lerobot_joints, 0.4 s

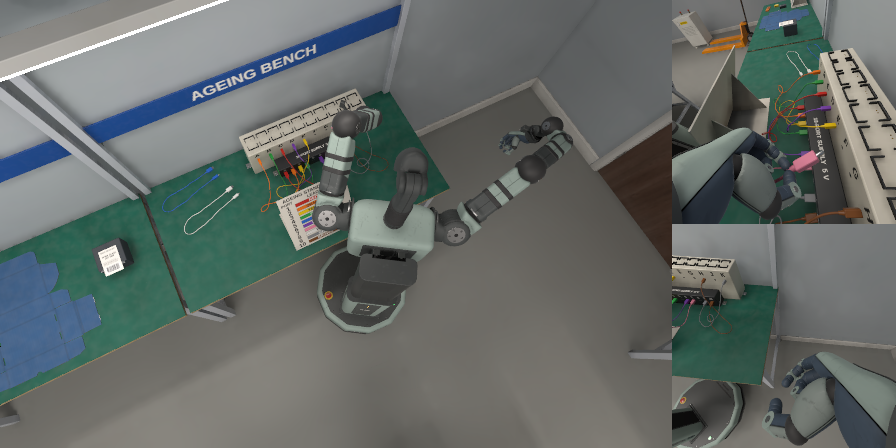R joints 137 38 -28 61 -63 -72 21, 446 -427 1153, -56 43 -71, 82 18 -55, 10, tips 15 24 91, 14 56 92, 5 36 62, -8 34 55. L joints 133 -3 24 97 51 -39 153, 498 219 1055, 52 22 -83, 82 -42 40, 0, tips 14 -30 91, 16 -42 92, 6 -38 53, -8 -36 47. Torso joints 826. Base. Camera -358 164 2523, 30 1 -95, 12 -99 2
{"right_j1.pos": 137.4, "right_j2.pos": 37.9, "right_j3.pos": -28.1, "right_j4.pos": 61.4, "right_j5.pos": -63.1, "right_j6.pos": -72.2, "right_j7.pos": 21.0, "right_grip.pos": 12, "right_thumb_x.pos": 14.7, "right_thumb_y.pos": 23.7, "right_thumb_z.pos": 90.7, "right_index_x.pos": 14.3, "right_index_y.pos": 55.6, "right_index_z.pos": 92.1, "right_middle_x.pos": 5.3, "right_middle_y.pos": 36.4, "right_middle_z.pos": 62.2, "right_ring_x.pos": -8.2, "right_ring_y.pos": 33.9, "right_ring_z.pos": 55.4, "left_j1.pos": 132.8, "left_j2.pos": -3.1, "left_j3.pos": 23.7, "left_j4.pos": 97.5, "left_j5.pos": 51.3, "left_j6.pos": -39.1, "left_j7.pos": 153.4, "left_grip.pos": 0, "left_thumb_x.pos": 13.8, "left_thumb_y.pos": -29.6, "left_thumb_z.pos": 91.0, "left_index_x.pos": 16.0, "left_index_y.pos": -42.4, "left_index_z.pos": 91.8, "left_middle_x.pos": 5.6, "left_middle_y.pos": -37.9, "left_middle_z.pos": 52.8, "left_ring_x.pos": -8.2, "left_ring_y.pos": -36.3, "left_ring_z.pos": 47.4, "t1.pos": 825.9, "forward.pos": 0.0, "left.pos": 0.0, "turn_left.pos": 0.0}

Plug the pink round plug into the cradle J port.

{"right_j1.pos": 137.5, "right_j2.pos": 37.8, "right_j3.pos": -28.2, "right_j4.pos": 61.6, "right_j5.pos": -63.2, "right_j6.pos": -72.2, "right_j7.pos": 21.0, "right_grip.pos": 12, "right_thumb_x.pos": 14.7, "right_thumb_y.pos": 23.7, "right_thumb_z.pos": 90.7, "right_index_x.pos": 14.2, "right_index_y.pos": 55.3, "right_index_z.pos": 92.1, "right_middle_x.pos": 5.0, "right_middle_y.pos": 36.2, "right_middle_z.pos": 61.9, "right_ring_x.pos": -8.2, "right_ring_y.pos": 34.0, "right_ring_z.pos": 55.1, "left_j1.pos": 120.3, "left_j2.pos": -7.5, "left_j3.pos": 21.6, "left_j4.pos": 83.6, "left_j5.pos": 41.6, "left_j6.pos": -33.6, "left_j7.pos": 140.1, "left_grip.pos": 0, "left_thumb_x.pos": 15.9, "left_thumb_y.pos": -39.6, "left_thumb_z.pos": 86.1, "left_index_x.pos": 18.3, "left_index_y.pos": -33.7, "left_index_z.pos": 86.3, "left_middle_x.pos": 5.6, "left_middle_y.pos": -37.4, "left_middle_z.pos": 53.2, "left_ring_x.pos": -8.2, "left_ring_y.pos": -36.3, "left_ring_z.pos": 46.5, "t1.pos": 825.9, "forward.pos": 0.0, "left.pos": 0.1, "turn_left.pos": 0.0}
